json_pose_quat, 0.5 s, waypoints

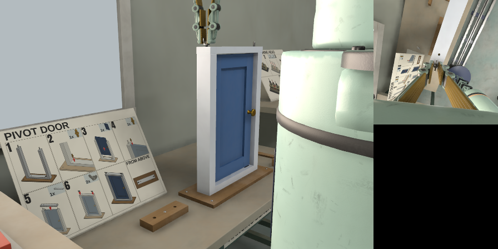R 558 -356 492, 0 0 -100, -98 -20 0, 16. Base. Camera -28 397 455, 64 -73 -23, -75 -66 -1
{"arm": {"position": [0.558, -0.356, 0.492], "rotation": [0.001, -0.775, 0.632, 0.000], "gripper": 0.016}, "base": [0.000, 0.000, 0.000]}

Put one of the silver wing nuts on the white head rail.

{"arm": {"position": [0.559, -0.356, 0.492], "rotation": [0.004, -0.461, 0.888, 0.000], "gripper": 0.000}}
